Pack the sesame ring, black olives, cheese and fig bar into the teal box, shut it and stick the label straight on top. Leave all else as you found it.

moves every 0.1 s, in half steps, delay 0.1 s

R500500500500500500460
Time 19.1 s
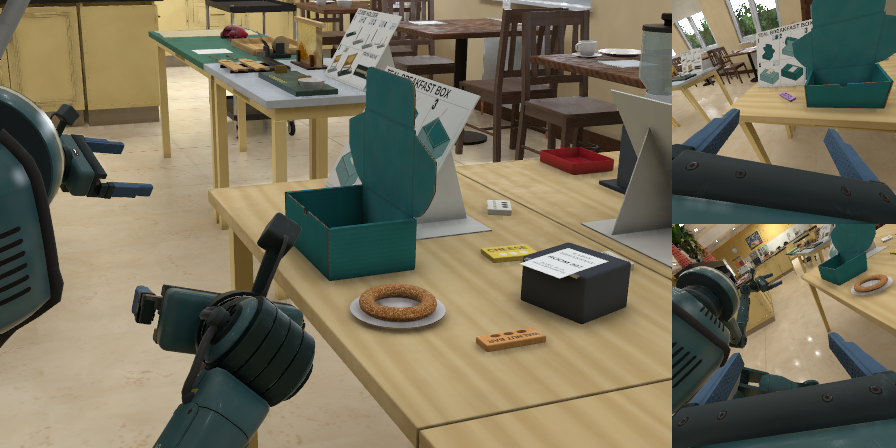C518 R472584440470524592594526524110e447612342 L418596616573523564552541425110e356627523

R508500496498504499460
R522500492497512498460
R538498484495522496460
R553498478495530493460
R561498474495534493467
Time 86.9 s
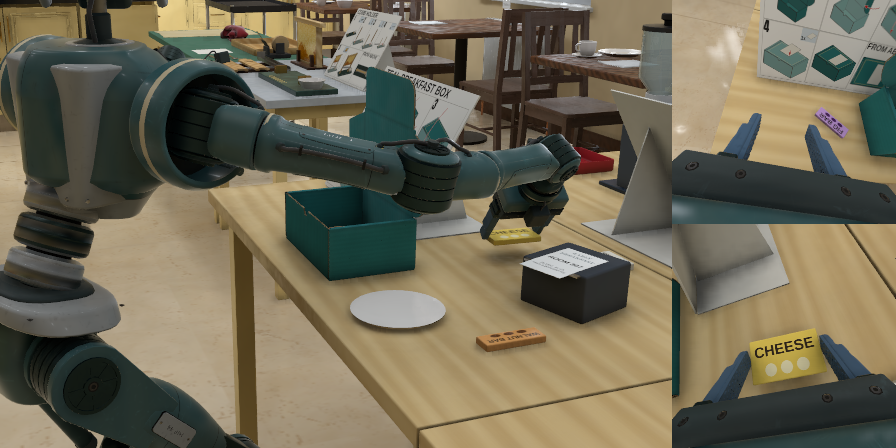C518 R580621624484576562597500524089e532576540 L457601709570568520527500404058e344571704

R500394500
R500414500
R500438500
R500468500
hold
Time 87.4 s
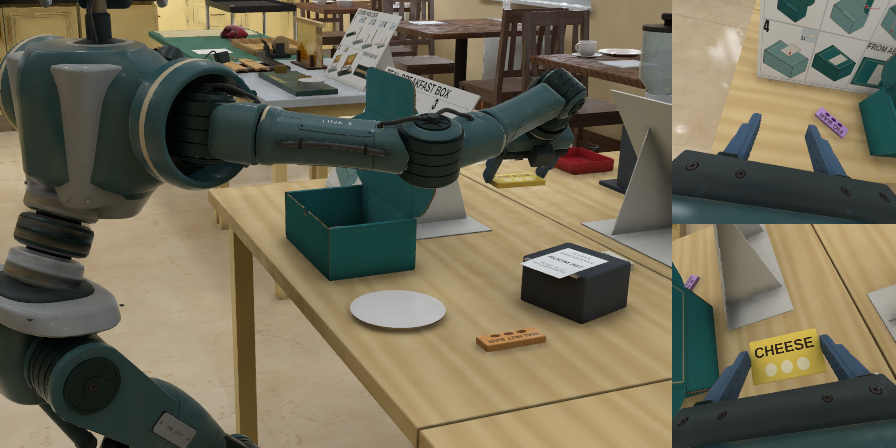C518 R580598624484576563597501525089e533569541 L457601709570568520527500404058e344572704

hold
B499500499
B496502491
B490505476
B483509459
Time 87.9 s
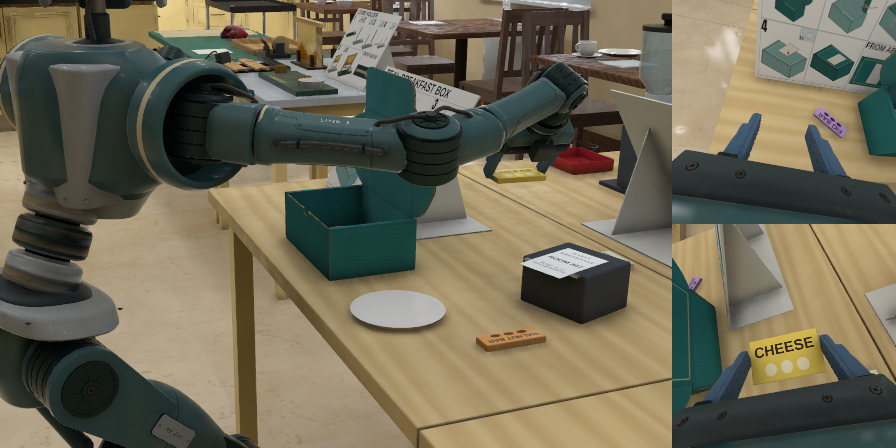C518 R579599619485576563598501522089e530569537 L459601707571568518524500403058e346571705

R498498499501500498500 B476513445
B472515435
B470516430
B470516429
R500500500 B471516433
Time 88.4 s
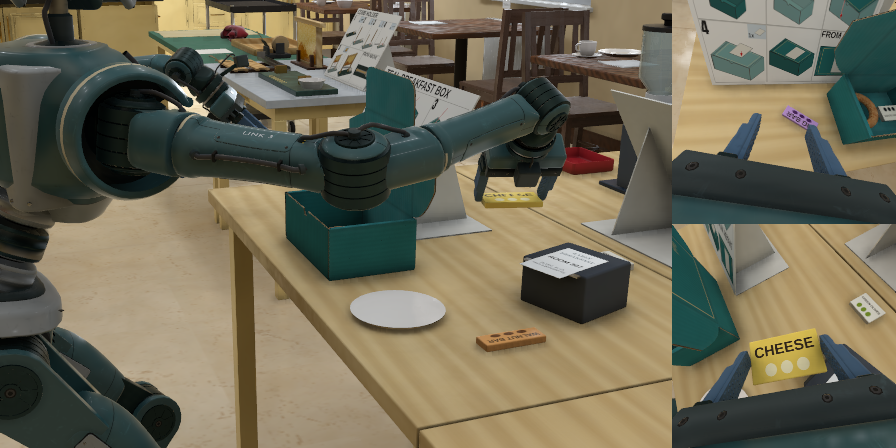C518 R565598570502576565600500496089e500569506 L471601687573568499499500400058e360572713

B475514441
B481510454
B488506470
B495502488
hold
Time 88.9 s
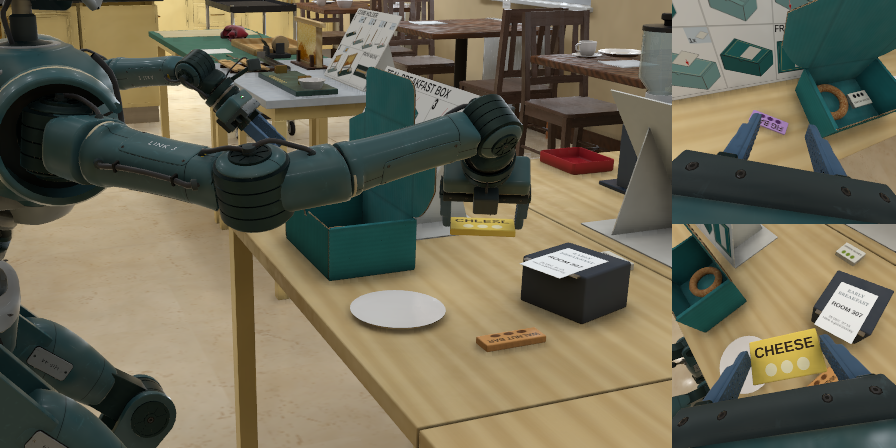C518 R554598549510576564599500484089e478569491 L475601676573568490487500401058e369572716

hold
hold
hold
R476498517500496500500 L504508501500492500514
R453498534500492500500 L509520505500484500500
